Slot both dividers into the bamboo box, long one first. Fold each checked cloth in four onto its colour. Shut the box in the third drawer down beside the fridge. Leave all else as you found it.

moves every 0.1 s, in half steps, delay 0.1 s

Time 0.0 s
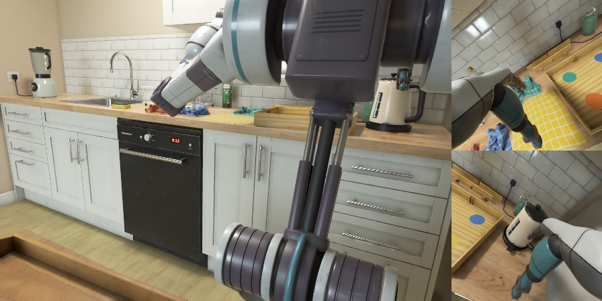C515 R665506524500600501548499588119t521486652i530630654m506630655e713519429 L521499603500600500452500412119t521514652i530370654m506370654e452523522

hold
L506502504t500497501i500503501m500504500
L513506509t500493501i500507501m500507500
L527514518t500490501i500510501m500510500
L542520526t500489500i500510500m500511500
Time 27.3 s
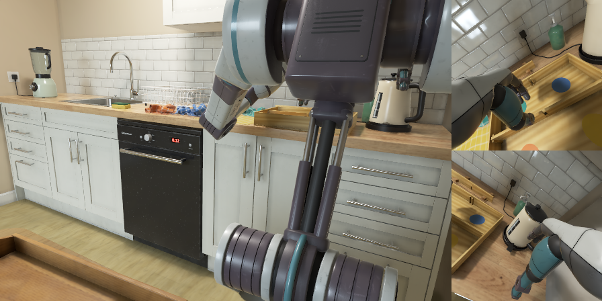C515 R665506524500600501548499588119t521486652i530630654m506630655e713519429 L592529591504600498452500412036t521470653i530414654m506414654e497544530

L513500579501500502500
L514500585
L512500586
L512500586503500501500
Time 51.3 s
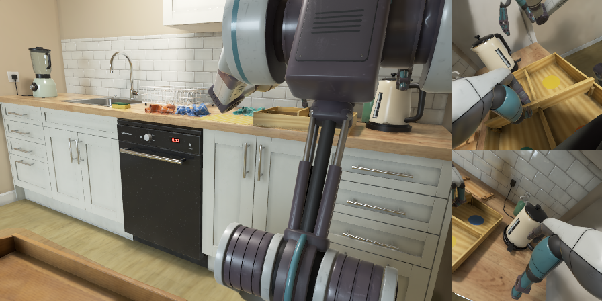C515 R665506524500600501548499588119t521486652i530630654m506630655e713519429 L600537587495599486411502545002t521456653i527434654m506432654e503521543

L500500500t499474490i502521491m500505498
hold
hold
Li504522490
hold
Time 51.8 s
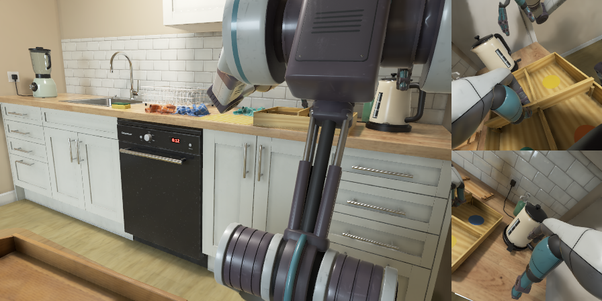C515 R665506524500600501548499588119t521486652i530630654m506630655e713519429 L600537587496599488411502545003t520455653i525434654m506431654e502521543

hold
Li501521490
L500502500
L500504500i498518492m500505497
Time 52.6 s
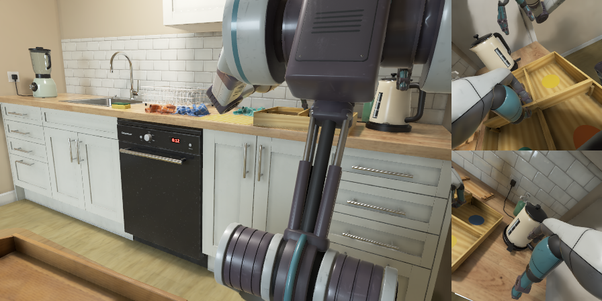C515 R665506524500600501548499588119t521486652i530630654m506630655e713519429 L600538587496599488411502545002t519455653i531433655m505431654e502522542

L501504502
Lt504474491
hold
hold
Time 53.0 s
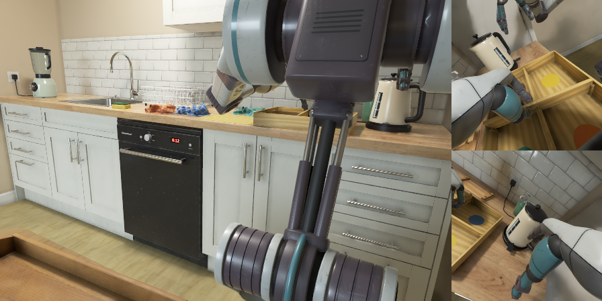C515 R665506524500600501548499588119t521486652i530630654m506630655e713519429 L600539587496599488411502545002t519455653i533434655m505431654e502522542

hold
L501502502
L501504502t505474490
L500508500
L500510500
L500512500
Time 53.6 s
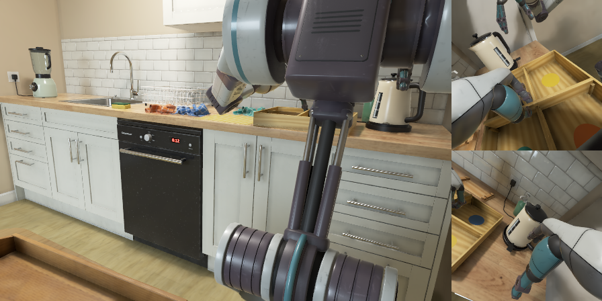C515 R665506524500600501548499588119t521486652i530630654m506630655e713519429 L600539587496599488411502545002t520455653i533433655m505431654e501523542

L502512499
L502512499
L500512500t506474490i496519491
L500512500
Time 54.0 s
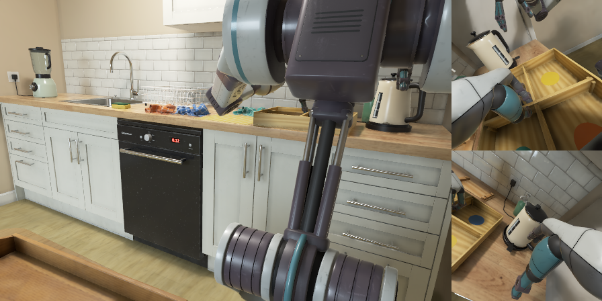C515 R665506524500600501548499588119t521486652i530630654m506630655e713519429 L600542587496599488411502545002t520455653i533433655m505431654e501524542

L500510500
L500510500
hold
hold
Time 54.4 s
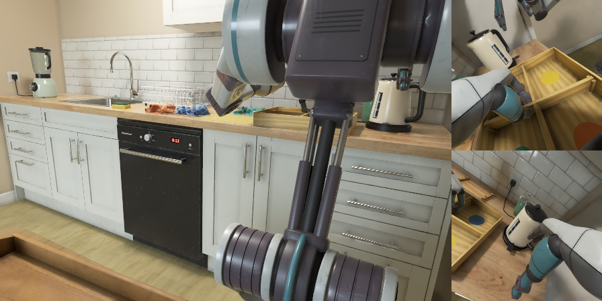C515 R665506524500600501548499588119t521486652i530630654m506630655e713519429 L600543587496599488411502545002t519455653i532434654m505431654e501524542

L501506502t504487496i498510496m501503499
L501502502t499500500i500501500m500501500
Lt500501500i500499500m500499500
hold
Lt500500499i500499500m500499500
L500500500m500498500
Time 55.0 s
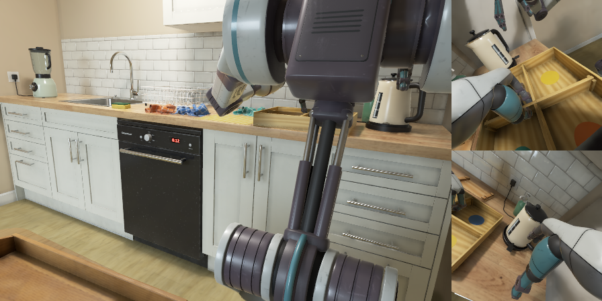C515 R665506524500600501548499588119t521486652i530630654m506630655e713519429 L600543587496599488411502545006t519457654i532432655m505430655e502524542

L500494500t500504500i500495500m500494500
L501486502t501508500i500487500m500492500
L501472502t502510500i499487499m500490500
L503464501t502510500i499488500m501490500
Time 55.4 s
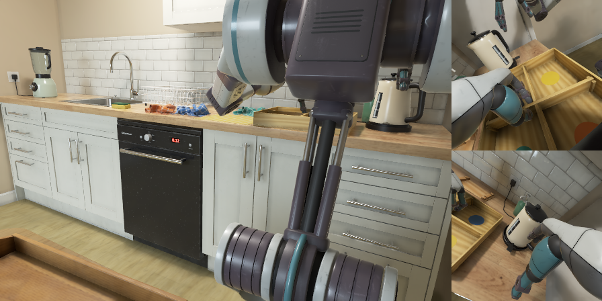C515 R665506524500600501548499588119t521486652i530630654m506630655e713519429 L600541587496599488411502545019t520463653i532423655m505423655e502524542

L503456501t501509500i499491500m501490500
L501454502t500505500i499494500
L501454502m500497500
L501460502
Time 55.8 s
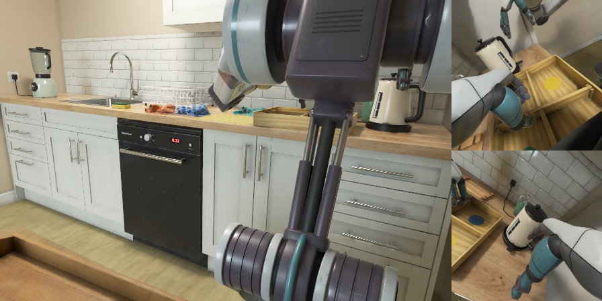C515 R665506524500600501548499588119t521486652i530630654m506630655e713519429 L601532588496599488411502545040t521472653i530412654m506412655e503520544

L501470502
L500484500e500486504
L500492500
hold
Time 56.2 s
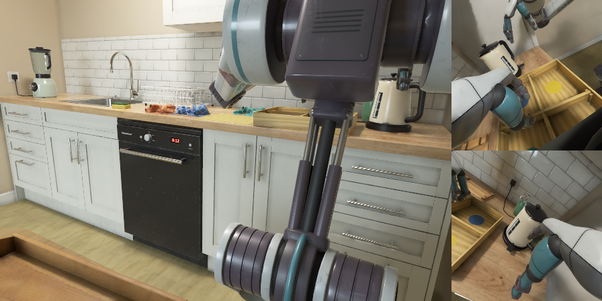C515 R665506524500600501548499588119t521486652i530630654m506630655e713519429 L601526588496599488411501545040t521472653i530412654m506412655e504517545

hold
hold
L489498501t500503500i500497500m500497500
L474494502t500507500i500493500m500493500
L451488505m500493500
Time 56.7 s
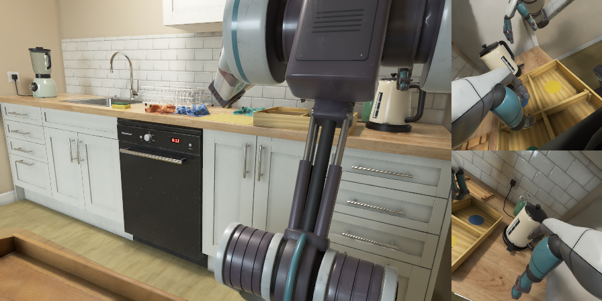C515 R665506524500600501548499588119t521486652i530630654m506630655e713519429 L599526588496599488411501545043t521474653i530410654m506410655e504516545

L432484508
L420482510
L415482510498500501500e437486492
L415484510e427466493
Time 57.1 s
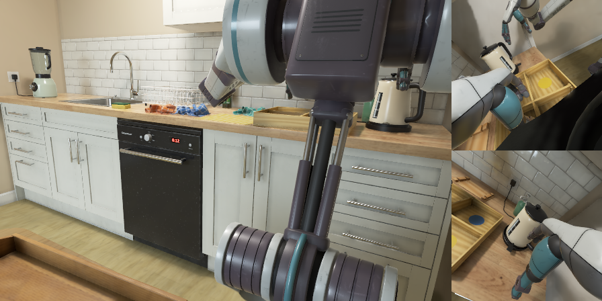C515 R665506524500600501548499588119t521486652i530630654m506630655e713519429 L584522589496599489411502545054t521479653i530405654m506404655e494515544

L414484512e430466491
L414484512496502500500e443476489
L414488512496504500500e445472490
L413490515496504502500e443462489
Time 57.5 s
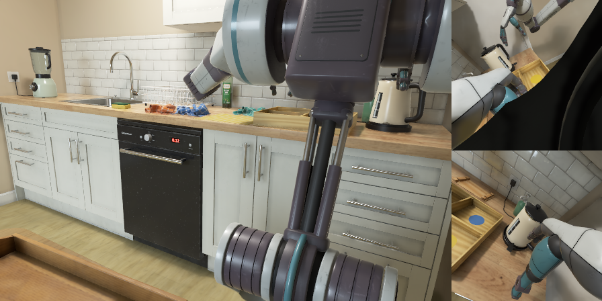C515 R665506524500600501548499588119t521486652i530630654m506630655e713519429 L566519591496599487411502546054t521479653i530405654m506404655e479509541

L413492515495506503500e452466489
L415496514495508503500e456464489
L414498517495508503500e458464488
L414498517493508504500e463462490
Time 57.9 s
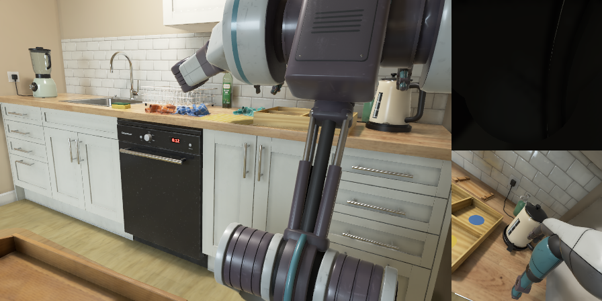C515 R665506524500600501548499588119t521486652i530630654m506630655e713519429 L547517595494599485414503550054t521479653i530405654m506404655e468502539

L414502517490508503500e471466492
L414498517492508502500e474464493
L414500517493510504500e478464491
L419500517495510503500e482462496
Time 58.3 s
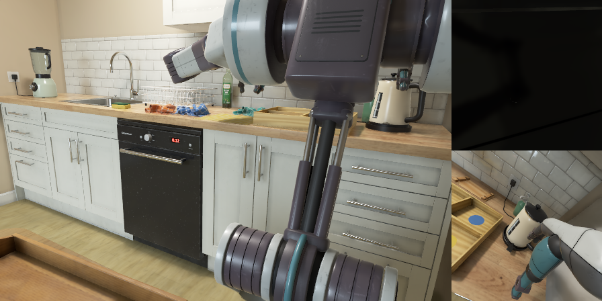C515 R665506524500600501548499588119t521486652i530630654m506630655e713519429 L526517598491597479418505556054t521479653i530405654m506404655e460492536

L425500516495508503500e482452496
L430500513496508505500e485444497
L435496513496506505500e487432496
L438498511495506503500e492430497
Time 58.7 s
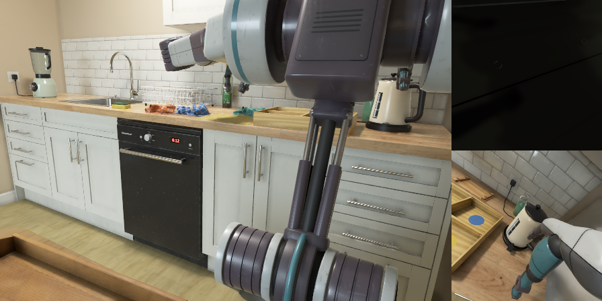C515 R665506524500600501548499588119t521486652i530630654m506630655e713519429 L512517601489596476421506561054t521479653i530405654m506404655e457484535

L440498510496506502500e497436499
Re500498500 L443500511497506504500e502436499
Re501504502 L446500512497506504500e510434502
Re501508502 L445502510497506504500e515438503
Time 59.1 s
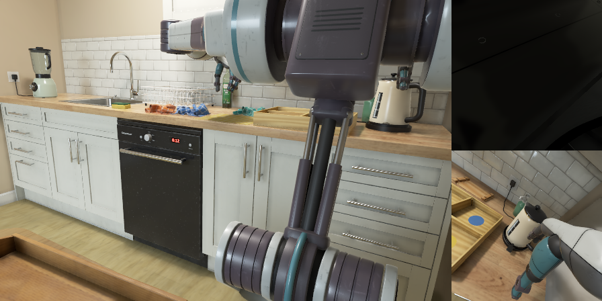C515 R665506524500600501548499588119t521486652i530630654m506630655e713518428 L500518603487595473424508564054t521479653i530405654m506404655e456470535

L449494510496506502500e523434502
L450500508497506504500e530438507
L455498509497504504500e536446509
L465498507497504504500e536456509
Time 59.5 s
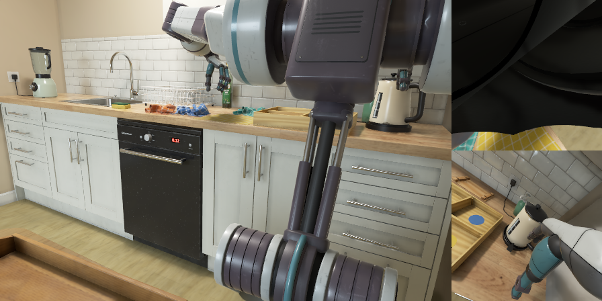C515 R665506524500600501548499588119t521486652i530630654m506630655e713520429 L489517605485594471426509567054t521479653i530405654m506404655e461457536

L476500506e528472506
hold
L498500501
hold
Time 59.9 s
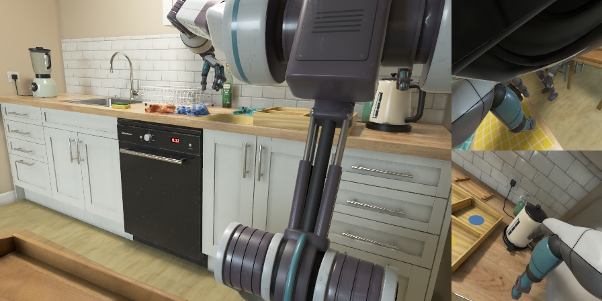C515 R665506524500600501548499588119t521486652i530630654m506630655e713519429 L485517606484594470427509568054t521479653i530405654m506404655e466450537

hold
L501500502503496501500
L501500502504492500500
L502498504506484499500e469512487
L503498505508476498500
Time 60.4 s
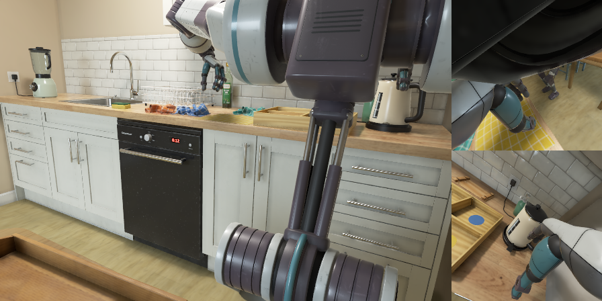C515 R665506524500600501548499588119t521486652i530630654m506630655e713519429 L485517606484594471425508566054t521479653i530405654m506404655e465450536

L501500506511470499500e448516477
L504498507513470498500e444518475
L504498507513470498500e444520470
L504498507513470498500e446520469
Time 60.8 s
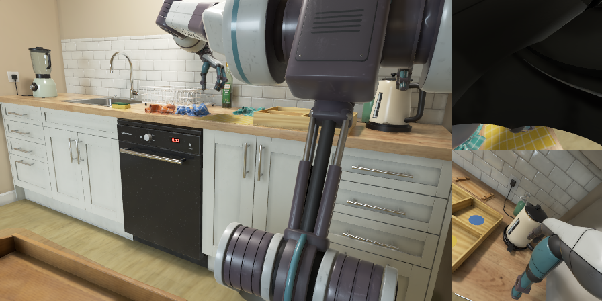C515 R665506524500600501548499588119t521486652i530630654m506630655e713519429 L486517608489596475413504550054t521479653i530405654m506404655e455454531

L505498509513468498500e446522465
L505498509513468498500e448524464
L504498507513470498500e449530466
L504498507513470498500e451532466
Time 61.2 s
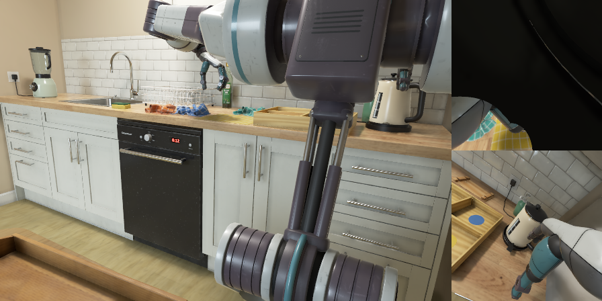C515 R665506524500600501548500588119t521486652i530630654m506630655e713519429 L488516610495598483403499526054t521479653i530405654m506404655e441460523

L503498510513470498500e457530468
L503500510511470499500e461530468
L502498513510468497500
L502500513510468497500
